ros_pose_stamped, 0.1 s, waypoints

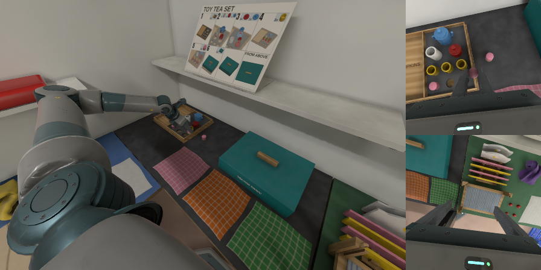R 409 -323 1148, 0 0 -100, 0 -100 0, 128. L 576 519 839, 50 -8 -86, -14 -99 1, 28. Base. Head 38 42. Camera 119 52 1379, 58 46 -67, 62 -79 0
right_pose: {position: {x: 0.4093, y: -0.3227, z: 1.1475}, orientation: {x: -1.000, y: 0.000, z: 0.001, w: 0.001}}
right_gripper: {position: 0.1280}
left_pose: {position: {x: 0.5762, y: 0.5187, z: 0.8392}, orientation: {x: 0.963, y: -0.068, z: 0.261, w: 0.023}}
left_gripper: {position: 0.0282}
base: {forward: 0.0000, left: 0.0000, turn_left: 0.000}
head: {pan: 0.663, tilt: 0.733}

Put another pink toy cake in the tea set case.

right_pose: {position: {x: 0.4099, y: -0.3228, z: 1.1473}, orientation: {x: -1.000, y: 0.000, z: 0.000, w: 0.000}}
left_pose: {position: {x: 0.5730, y: 0.5883, z: 0.8338}, orientation: {x: 0.964, y: -0.059, z: 0.259, w: 0.018}}
left_gripper: {position: 0.0243}
base: {forward: 0.0001, left: 0.0000, turn_left: 0.001}
head: {pan: 0.645, tilt: 0.730}
